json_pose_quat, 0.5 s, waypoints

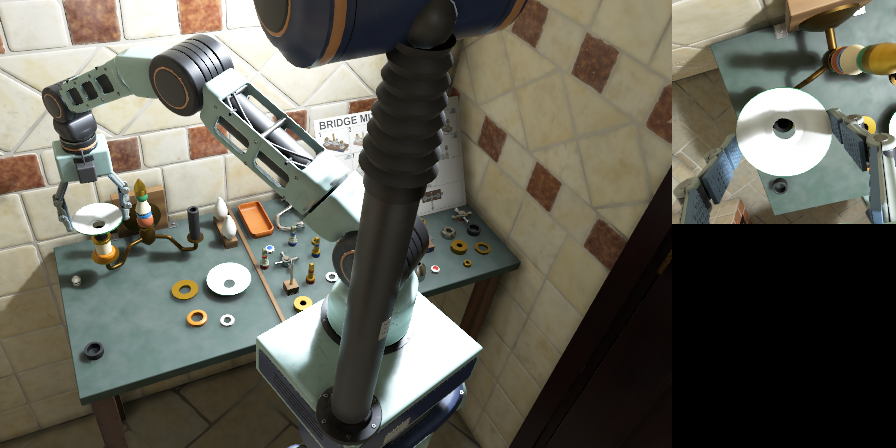R 635 196 180, -1 0 -100, -26 -97 0, 99. Base. Camera -355 473 1049, 53 -52 -67, -64 -76 9
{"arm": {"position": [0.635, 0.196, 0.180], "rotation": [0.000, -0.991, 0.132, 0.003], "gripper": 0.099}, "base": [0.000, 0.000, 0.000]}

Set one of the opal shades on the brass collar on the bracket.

{"arm": {"position": [0.637, 0.197, 0.172], "rotation": [0.000, -0.991, 0.132, 0.001], "gripper": 0.094}}
